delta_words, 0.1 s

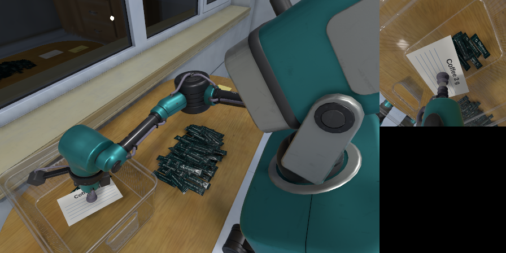R -230 475 265, -20 98 -3, -53 -8 84, 0. Camera 591, 1 67 75, 100 -2 0

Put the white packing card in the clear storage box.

R right 1 down 48 near 3 tipaway 1 tipright 8
